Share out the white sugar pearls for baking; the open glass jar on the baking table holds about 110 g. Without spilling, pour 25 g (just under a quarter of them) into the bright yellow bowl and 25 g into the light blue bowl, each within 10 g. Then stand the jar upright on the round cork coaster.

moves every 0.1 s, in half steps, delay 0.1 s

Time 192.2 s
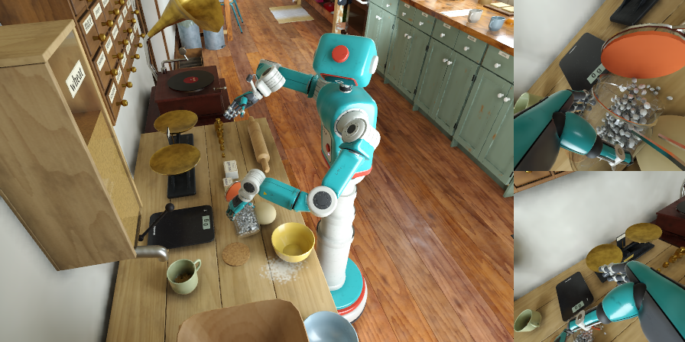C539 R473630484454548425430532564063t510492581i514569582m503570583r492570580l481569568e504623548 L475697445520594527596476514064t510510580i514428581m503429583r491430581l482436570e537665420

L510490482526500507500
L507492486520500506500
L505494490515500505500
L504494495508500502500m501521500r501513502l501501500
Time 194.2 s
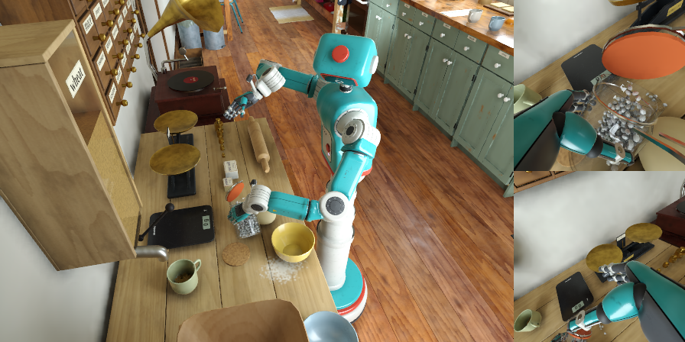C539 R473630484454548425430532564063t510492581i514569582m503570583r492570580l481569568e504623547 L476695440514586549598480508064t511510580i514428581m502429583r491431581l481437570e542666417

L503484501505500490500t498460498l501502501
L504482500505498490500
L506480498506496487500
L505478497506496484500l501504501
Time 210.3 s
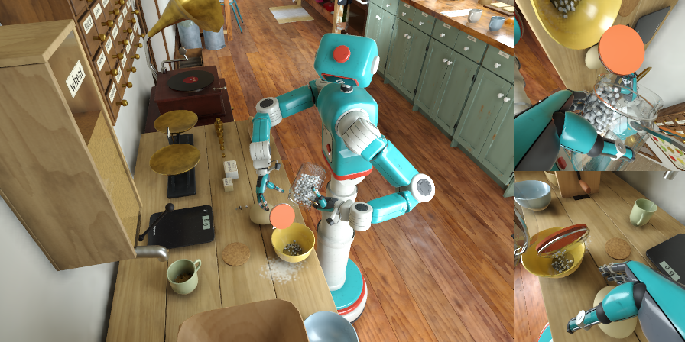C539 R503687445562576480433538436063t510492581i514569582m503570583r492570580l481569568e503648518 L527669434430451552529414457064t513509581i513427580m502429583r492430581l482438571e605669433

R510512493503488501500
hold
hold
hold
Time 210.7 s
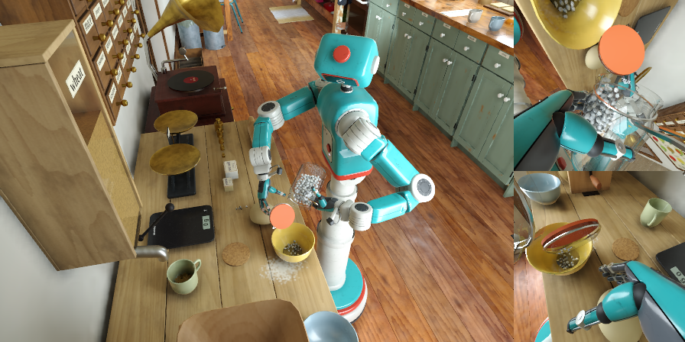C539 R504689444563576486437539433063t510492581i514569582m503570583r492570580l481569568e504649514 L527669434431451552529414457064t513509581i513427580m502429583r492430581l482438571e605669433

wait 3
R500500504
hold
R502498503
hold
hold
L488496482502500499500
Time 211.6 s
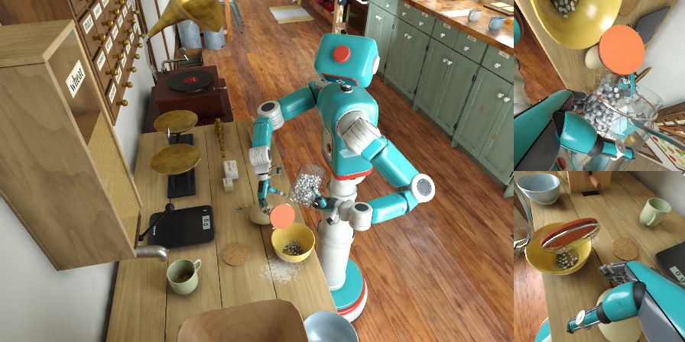C539 R504689444563576485437539433063t510492581i514569582m503570583r492570580l481569568e504649514 L527669434431451552529414457064t513509581i513427580m502429583r492430581l482438571e605669433

L481496467503500498500
L495496492
L515496526
L518496531
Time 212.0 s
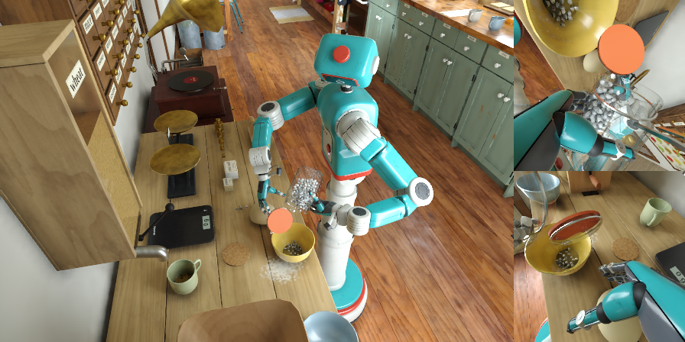C539 R504690444563576486437539433063t510492581i514569582m503570583r492570580l481569568e504649514 L525669431430451552528415456064t513509581i513427580m502429583r492430581l482438571e602669430

L509496518
hold
hold
hold
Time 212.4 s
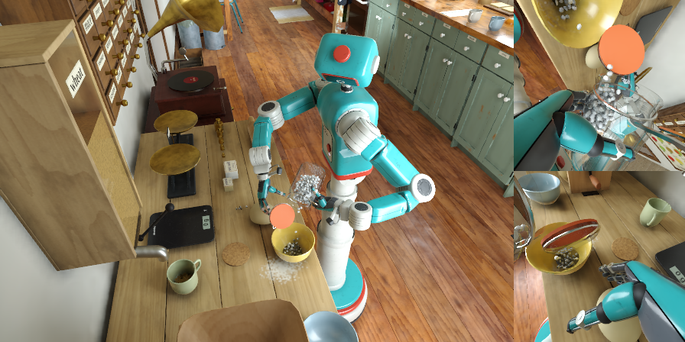C539 R504689444563576485437539433063t510492581i514569582m503570583r492570580l481569568e504649514 L527669434430451552528414456064t513509581i513427580m502429583r492430581l482438571e605668433

hold
hold
hold
hold
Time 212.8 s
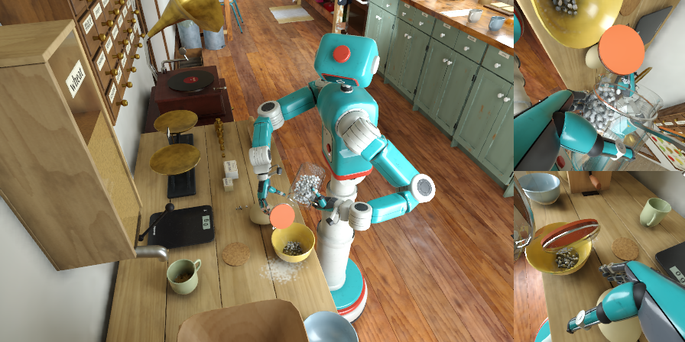C539 R504689444563576485437539433063t510492581i514569582m503570583r492570580l481569568e504649514 L527669434430451552528414456064t513509581i513427580m502429583r492430581l482438571e605668433

hold
hold
hold
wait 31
L490496480
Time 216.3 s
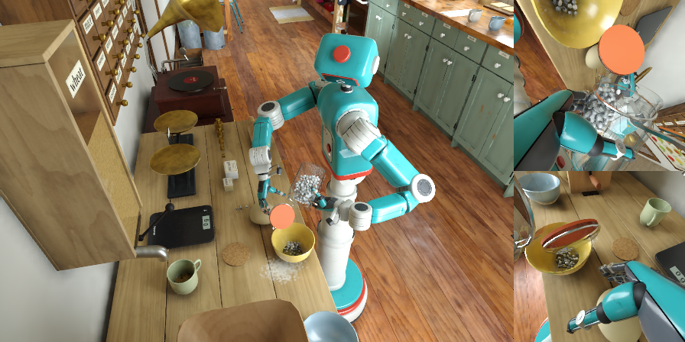C539 R504689444563576485437539433063t510492581i514569582m503570583r492570580l481569568e504649514 L527669434430451552528415456064t513509581i513427580m502429583r492430581l482438571e605668433

L483496466
L495496492
L516496528
L519496533
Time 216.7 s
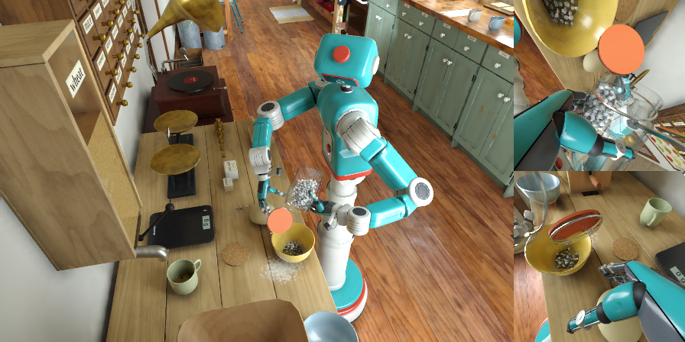C539 R504690444563576486437539433063t510492581i514569582m503570583r492570580l481569568e504649514 L525669431430451552527415456064t513509581i513427580m502429583r492430581l482438571e602669430

hold
hold
hold
hold
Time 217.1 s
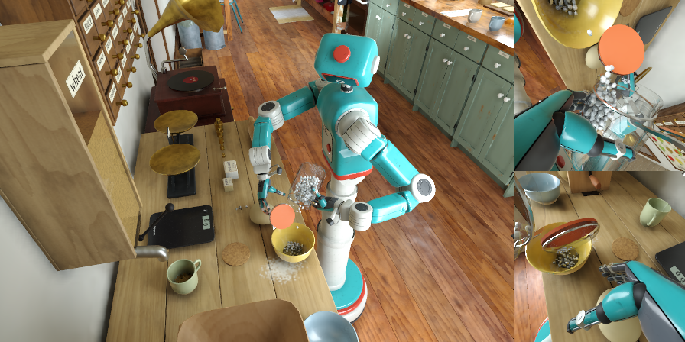C539 R504689444563576485437539433063t510492581i514569582m503570583r492570580l481569568e504649514 L527669434430451552528415456064t513509581i513427580m502429583r492430581l482438571e605668433

hold
hold
hold
hold
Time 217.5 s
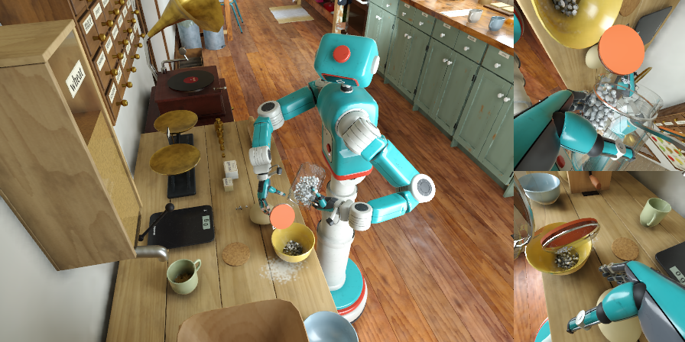C539 R504689444563576485437539433063t510492581i514569582m503570583r492570580l481569568e504649514 L527669434430451552528414456064t513509581i513427580m502429583r492430581l482438571e605668433

hold
hold
hold
hold
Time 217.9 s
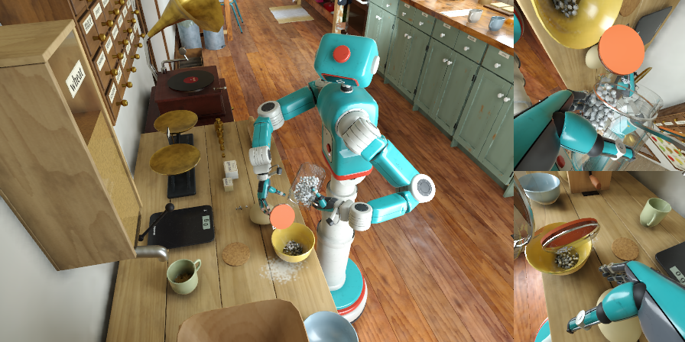C539 R504689444563576485437539433063t510492581i514569582m503570583r492570580l481569568e504649514 L527669434430451552528415456064t513509581i513427580m502429583r492430581l482438571e605668433

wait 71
R500498504
R495494510500502500500 L502500506497500502500
R489490519500506500500 L503502508490500507500
R482486528500508500500 L505502508485500510500
R478482533500510500500 L505504508482500512500
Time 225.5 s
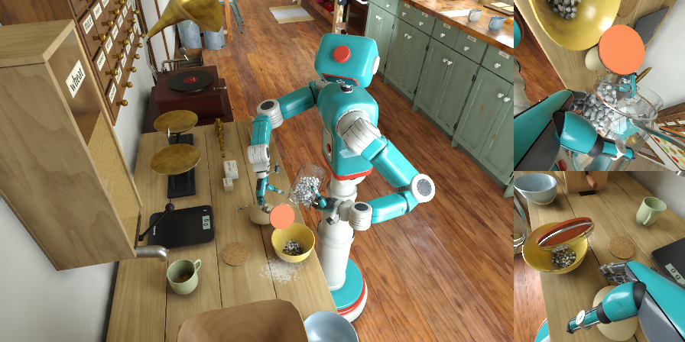C539 R502688446563576484436539434063t510492581i514569582m503570583r492570580l481569568e503649516 L527669435431451554530413460064t513509581i513427580m502429583r492430581l482438571e605669433

R476482537500512500500 L505508508477500512500
R474482541500514500500 L504510509475500514500
R473482543500514500500 L504508509474500515500
R472482545501516502500 L505506504474498515500
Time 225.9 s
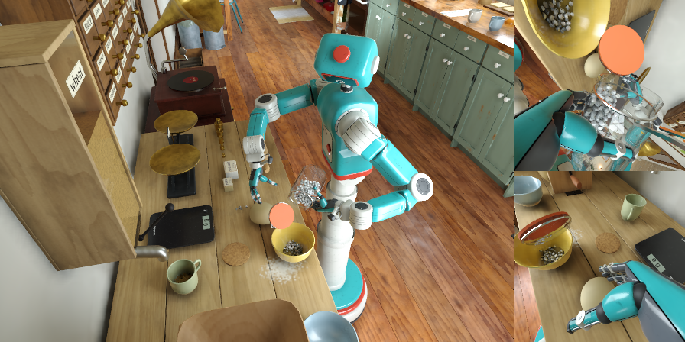C539 R496685454561576478430540440063t510492581i514569582m503570583r492570580l481569568e501647523 L528672436436455562538411475064t513509581i513427580m502429583r492430581l482438571e605670436

R472482549501516502500 L502502484475492514500
R472482552500516500500 L499498462479486511500
R473484553500516500500 L497496444482480509500
R473486553500518500500 L498494437485476507500
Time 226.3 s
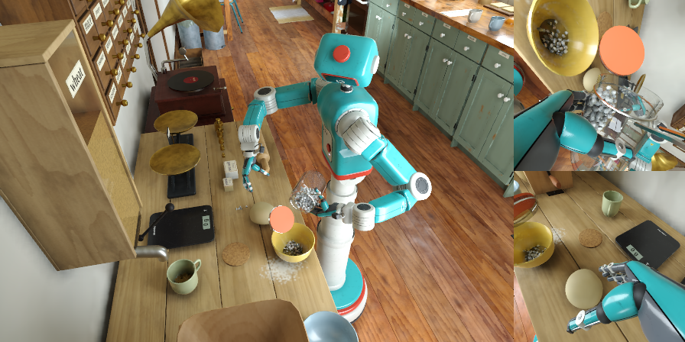C539 R490681464558576472423540449063t510492581i514569582m503570583r492570580l481569568e501644533 L528673431435460565547412493064t513509581i513427580m501429583r492430581l482438571e605671438

R475488554501518502500 L498494435489474505500
R478488557501518502500e507488543 L498494435492472503500
R479490556500518500500e509486544 L497496433494472502500
R481492555500518500500 L497496433494474502500
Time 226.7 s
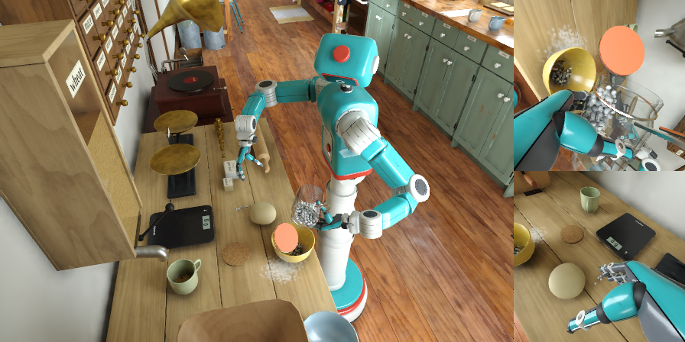C539 R484679475553577465417539460063t510492581i514569582m503570583r492570580l481569568e502642543 L527672416425463554549413509064t513509581i513427580m501429583r492430581l482438571e603672436

R484496556500518500500 L498496435494474502500
R485496555500516500500 L498496435497472502500
R487498554501516502500 L496498436501472502500
R489500550501516502500 L495498434503472501500
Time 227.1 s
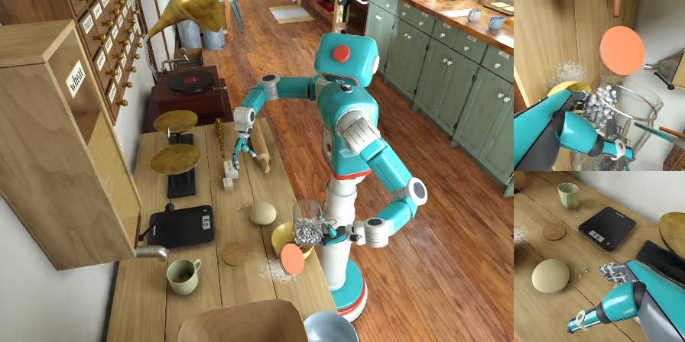C539 R480678486549577458413539471063t510492581i514569582m503570583r492570580l481569568e505641552 L526672401416464540547414522064t513509581i513427580m501429583r492430581l481438571e600672432

R490502547500514500500 L495500434504472500500
R492502543500514500500 L496502436506472501500
R496502541500512500500 L495504437507472503500
R498502537500510500500 L495504437508472502500
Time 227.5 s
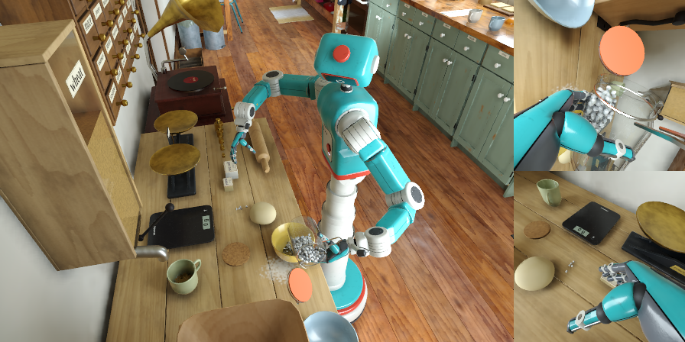C539 R478679495543577454410539481063t510492581i514569582m503570583r492570580l481569568e509640559 L524673387410463521542414528064t513509581i513427580m501429583r492430581l481438571e597673428

R497502533500510500500 L495504437511472502500
R499502527501508502500 L495504437515472505500
R501502516 L495504441517476508500
L496502450520482509500
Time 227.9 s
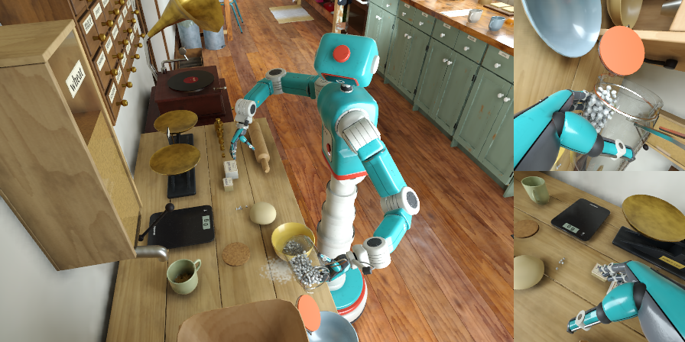C539 R477679501540578451409539486063t510492581i514569582m503570583r492570580l481569568e512640563 L523675372408460499538412528064t513509581i513427580m501429583r492430581l481438571e592673424

L499496469523490509500
L501490487524496511500
L503488498521498510500
L504488500518500510500
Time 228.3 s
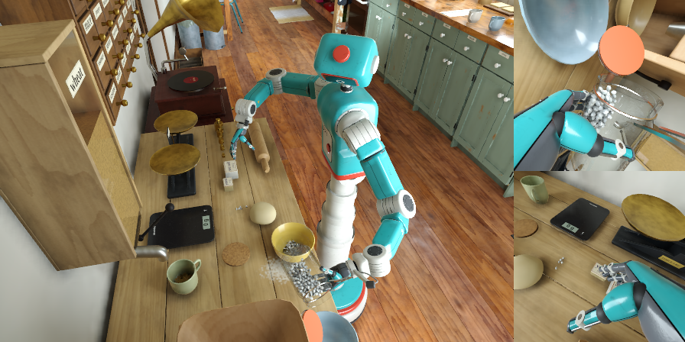C539 R477680501540578451409539486063t510492581i514569582m503570583r492570580l481569568e512640564 L522674366412455486543411516064t513509581i513427580m502429583r492430581l481438571e588672420

L504488500514500507500
L503490498512500507500
L502492499510500505500
L503492501508500505500
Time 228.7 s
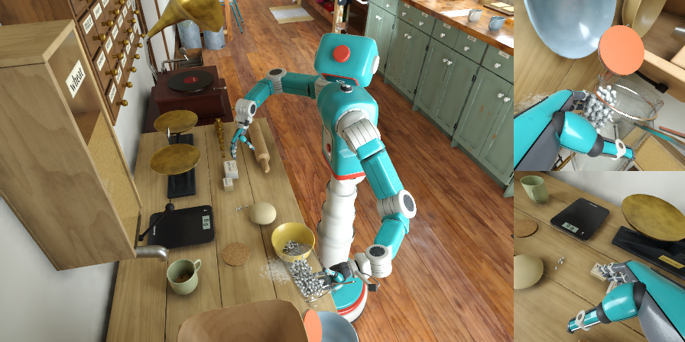C539 R477679501540578451409539486063t510492581i514569582m503570583r492570580l481569568e512640564 L523673365414453481547412507064t513509581i513427580m502429583r492430581l482438571e588672420

hold
L501496502501500502500
hold
hold
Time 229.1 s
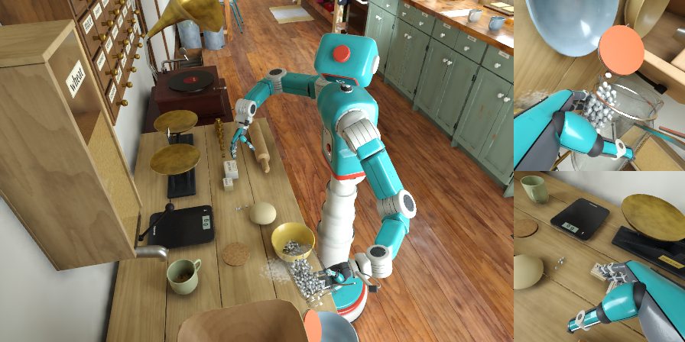C539 R477679501540578451409539486063t510492581i514569582m503570583r492570580l481569568e512640564 L523673364415452480548412504064t513509581i513427580m502429583r492430581l482438571e588672420

hold
hold
hold
hold
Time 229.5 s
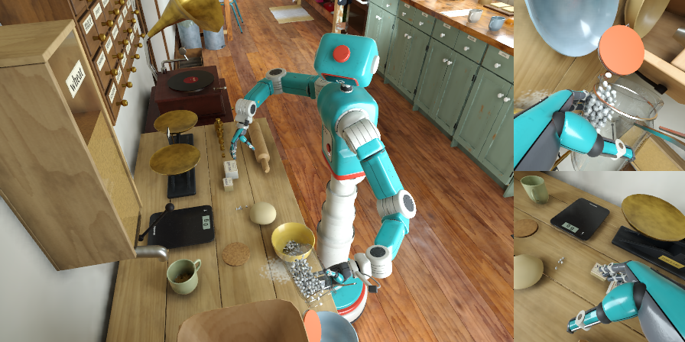C539 R477679501540578451409539486063t510492581i514569582m503570583r492570580l481569568e512640564 L523673364414452480548412504064t513509581i513427580m502429583r492430581l482438571e588672420

hold
L501494502504500502500
L503492501509500506500
L503492501512500507500
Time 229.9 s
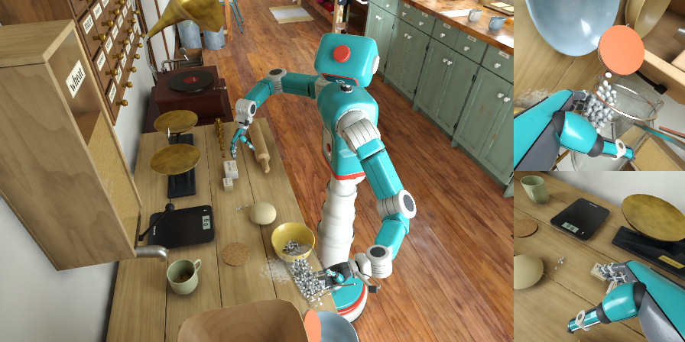C539 R477679501540578451409539486063t510492581i514569582m503570583r492570580l481569568e512640564 L523672364415452479549413502064t513509581i513427580m502429583r492430581l482438571e588672420

L505492497510500505500
L512492478507500503500
L519494466504500502500
L505496492
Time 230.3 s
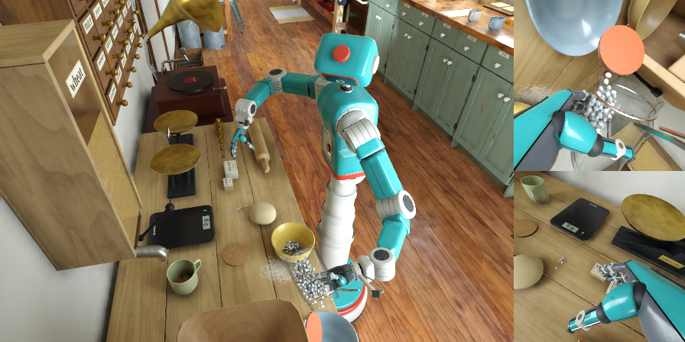C539 R477679501540578451409539486063t510492581i514569582m503570583r492570580l481569568e512640564 L525672361416451476551414497064t513509581i513427580m502429583r492430581l482438571e587671418

L492496524
L499494510501500502500
L512494482502500503500
L504496495
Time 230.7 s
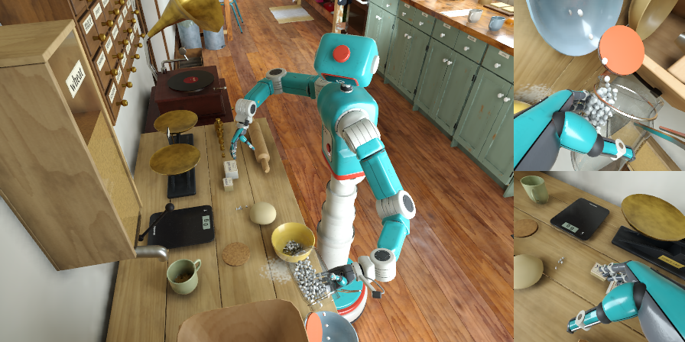C539 R477679501540578451409539486063t510492581i514569582m503570583r492570580l481569568e512640564 L525671361417451475552415496064t514509581i513427580m502429583r492430581l482439571e587671418

L489498526
L489496531
L496494517
hold
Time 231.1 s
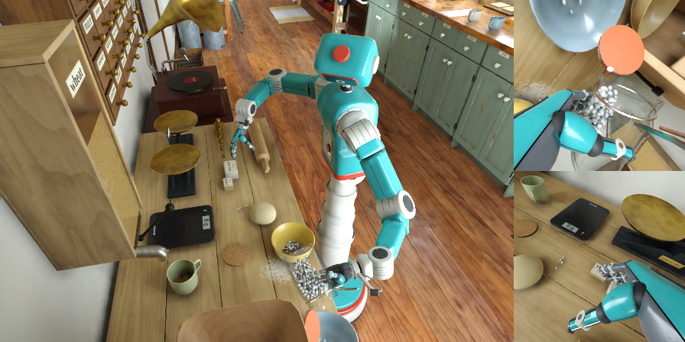C539 R477679501540578451409539486063t510492581i514569582m503570583r492570580l481569568e512640564 L524671363417450475552415495064t514509581i513427580m502429583r492430581l482439571e587672419

hold
hold
hold
hold
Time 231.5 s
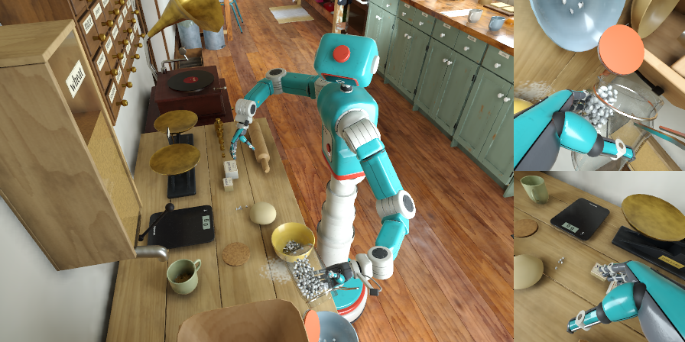C539 R477679501540578451409539486063t510492581i514569582m503570583r492570580l481569568e512640564 L523671363417450475552415495064t514509581i513427580m502429583r492430581l482439571e587672419

hold
hold
hold
hold
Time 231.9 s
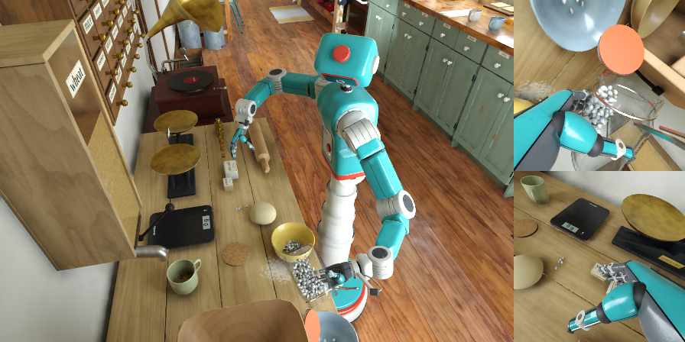C539 R477679501540578451409539486063t510492581i514569582m503570583r492570580l481569568e512640564 L523671363417450475552415495064t514509581i513427580m502429583r492430581l482439571e587672419

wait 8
L511496481503500501500
L518494465504500502500
L506494491
L492496524
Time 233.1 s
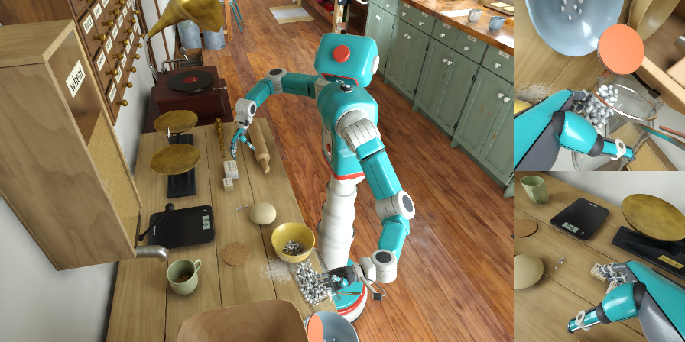C539 R477679501540578451409539486063t510492581i514569582m503570583r492570580l481569568e512640564 L525671359417451474552415494064t514509581i513427580m502429583r492430581l482439571e585670417

L499496510501500502500
L513494480504500502500
L506494494
L489496526e514504510
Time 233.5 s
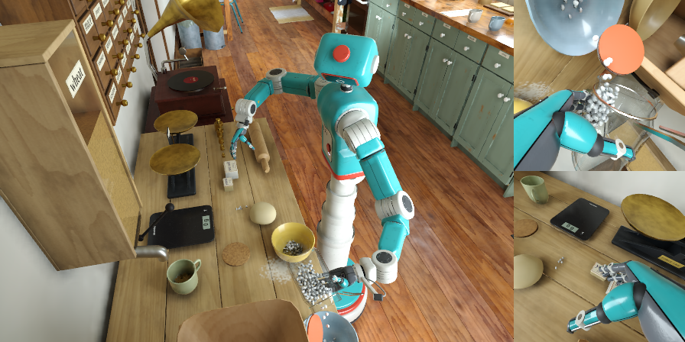C539 R477679501540578451409539486063t510492581i514569582m503570583r492570580l481569568e512640564 L525671359417450473553416493064t514509581i513427580m502429583r492431581l482439571e585670417

L487496532
hold
L502496506
hold
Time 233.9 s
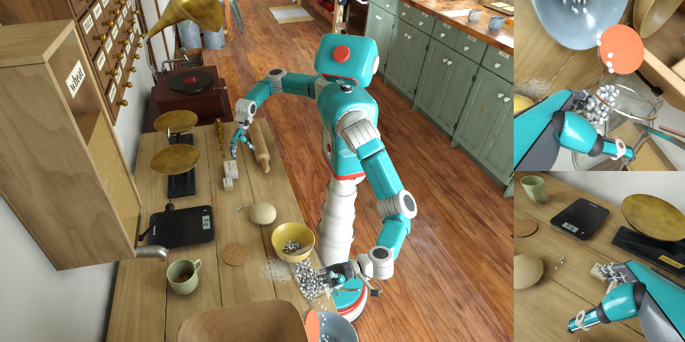C539 R477679501540578451409539486063t510492581i514569582m503570583r492570580l481569568e512641564 L524671363418450473553416492064t514509581i513427580m502429583r492431581l482439571e588671419

hold
hold
hold
hold
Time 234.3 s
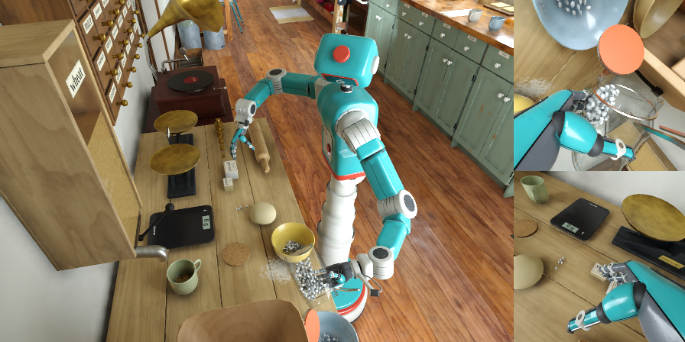C539 R477679501540578451409539486063t510492581i514569582m503570583r492570580l481569568e512641564 L524671363418450473553416492064t514509581i513427580m502429583r492431581l482439571e588671419

hold
hold
hold
hold
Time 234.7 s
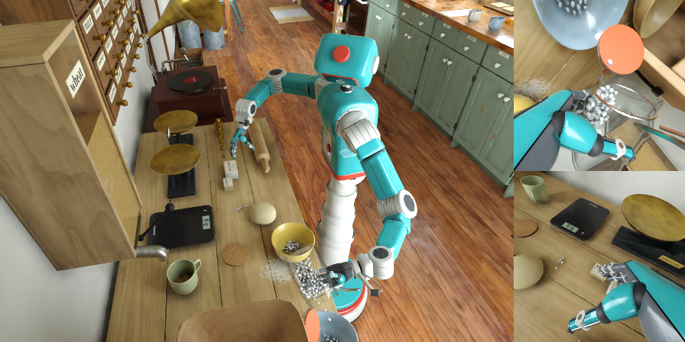C539 R477679501540578451409539486063t510492581i514569582m503570583r492570580l481569568e512641564 L524671363418450473553416492064t514509581i513427580m502429583r492431581l482439571e588671419

hold
hold
hold
hold
